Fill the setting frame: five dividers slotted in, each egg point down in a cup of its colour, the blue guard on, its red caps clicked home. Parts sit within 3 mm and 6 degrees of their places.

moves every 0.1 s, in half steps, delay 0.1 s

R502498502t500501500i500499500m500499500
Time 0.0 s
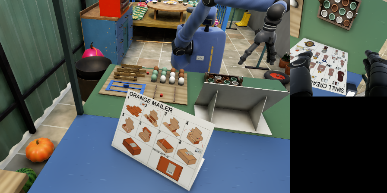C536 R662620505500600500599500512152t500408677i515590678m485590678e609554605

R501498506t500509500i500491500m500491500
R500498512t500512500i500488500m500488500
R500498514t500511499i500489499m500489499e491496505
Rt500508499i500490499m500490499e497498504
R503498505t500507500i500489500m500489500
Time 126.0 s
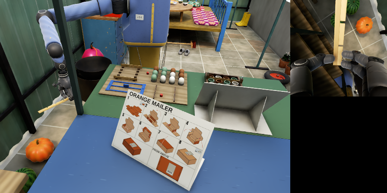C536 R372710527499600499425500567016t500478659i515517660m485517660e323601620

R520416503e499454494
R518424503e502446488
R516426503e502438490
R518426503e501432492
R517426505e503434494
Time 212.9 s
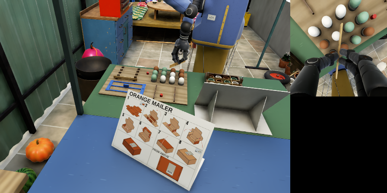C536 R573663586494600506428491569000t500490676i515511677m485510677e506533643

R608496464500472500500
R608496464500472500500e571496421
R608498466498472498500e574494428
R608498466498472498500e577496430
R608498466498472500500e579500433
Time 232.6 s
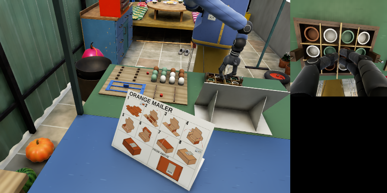C536 R652680562491600503402491518000t500490676i515510677m485510677e570542593

R500508502500498500500
R501512504498498502500
R503514505
R503518505
R503520505
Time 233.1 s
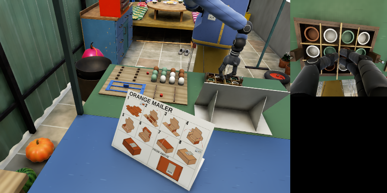C536 R652680562490600501402490517000t500490676i515510677m485510677e570542593

R501522506
R501524504498500500500
R501524504
hold
hold
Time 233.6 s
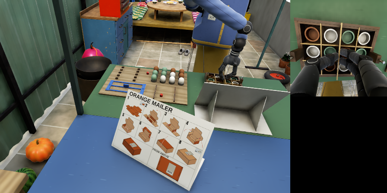C536 R652680562490600500402491517000t500491675i515511676m485510676e570543592

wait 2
R501510504
R501498506500502498500
R499490504499502492500e472498511
R499484504497502485500
R499480504496500487500
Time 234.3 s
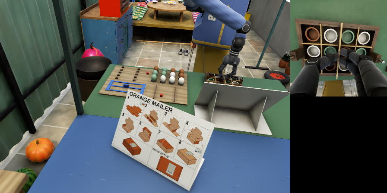C536 R652679562494600500402494518000t500490676i515511677m485510677e568542594

R501482504497500491500
hold
hold
hold
R502498500
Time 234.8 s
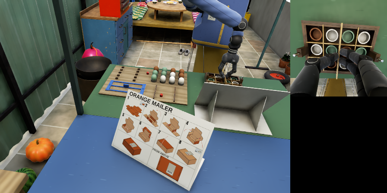C536 R652676562499600498402500518000t500490676i515511677m485510677e561542596

hold
hold
hold
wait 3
R504500503
hold
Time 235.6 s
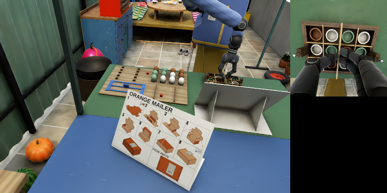C536 R652676562499600498402500519000t500490676i515511677m485510677e561542596

hold
R502498500
hold
R502500500502500500500
R504502501506500501500
R506506501510498504500
R506506503511498506500
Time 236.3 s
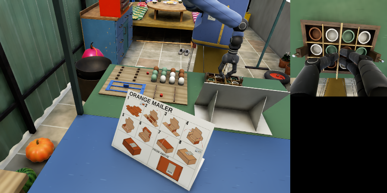C536 R652677563498600502402498518000t500490676i515511677m485510677e563542595

R506506503508498503500
R504506501
R500504502502500500500
R500502502
R500502502
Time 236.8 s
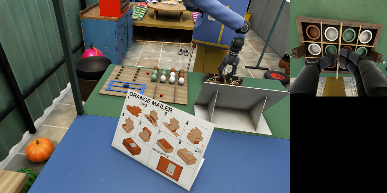C536 R652679563497600506402496517000t500490676i515511677m485510677e565543594

hold
R500502500
R501502496498498500500
R501504494498498502500
R502504498498500502500
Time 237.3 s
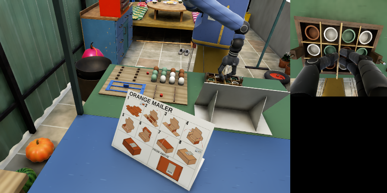C536 R651680562497600505401496516000t500490676i515511677m485510677e565544594

hold
R504502501498502500500
R506500501
R506500501
R504500501498500502500
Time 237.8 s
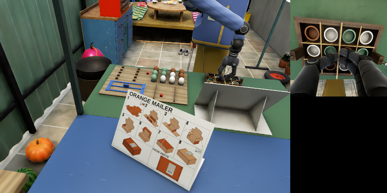C536 R652681562497600504402496518000t500490676i515511677m485510677e565544594

R502502502
R502504502498498500500
R502506502498498500500
R502508502
R503508505
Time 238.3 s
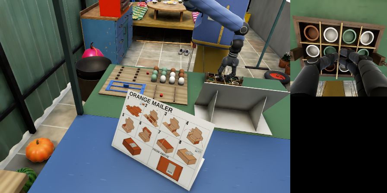C536 R652682562496600502401496517000t500490676i515511677m485510677e565545593

hold
R504502503498500502500
hold
hold
hold
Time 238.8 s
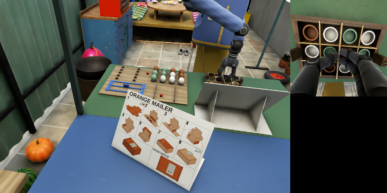C536 R652683563496600501402496517000t500490676i515511677m485510677e566546593

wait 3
Rt500509496i500493498m500492497
R502496500t500500499i500499500m500499500
Rt500499500i500501500m500501500
R502494500t500498500i500503500m500503500
R502482500t500497500i500504500m500504500
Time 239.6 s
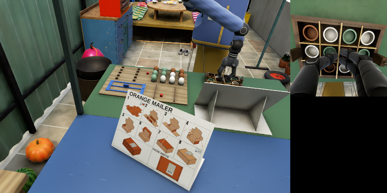C536 R652683563496600501402496517002t500488676i515512678m485511678e566545593

R500464502500502500500t500491500i500509500m500509500
R491442505500506500500t500483500i500516500m500516500
R475428506500510500500t500482500i500516500m500517500
R443430510500514500500m500513500e440456542
R414446517500518498500i500506500e418468552
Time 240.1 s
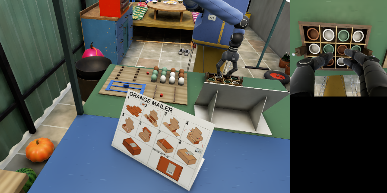C536 R646669564496600501403496523039t500468676i515530678m485530678e558536599

R397470520500520498500e402484558
R389488521500520498500e402498558
R389496521500520500500
R389498521500520500500
R389500521502520500500
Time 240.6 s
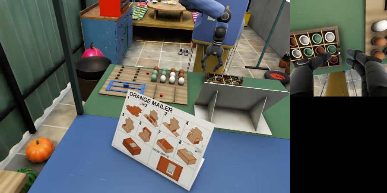C536 R617665568498600501409498540043t500466676i515532678m485532678e532534615

R389498521502520500500e415506568
R388498523500520500500e420504573
R389498521500520502500e422506576
R389498521500520502500e426510576
R389496521500520500500e429510581
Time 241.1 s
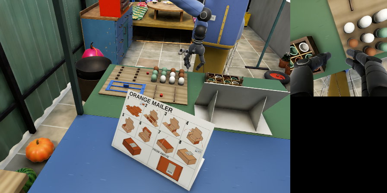C536 R587666573499600501417498556043t500466676i515532678m485532678e511536635

R389498521500520500500e431512583
R389498521500520502500e437514580
R389498521500520502500e441514581
R389498521500520502500e447514580
R389498521498518500500e451516583
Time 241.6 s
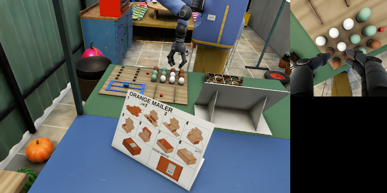C536 R560666578500600501428499569043t500466676i515532678m485532678e497538652

R389498521498518500500e456516579
R393500522500520502500
R401508519500518502500
R424518515500514502500
R445526511500510502500
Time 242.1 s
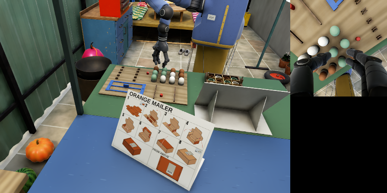C536 R530668583501600500441501581043t500466676i515532678m485532678e485544674

R470526507
R489520502
R502510502
hold
hold
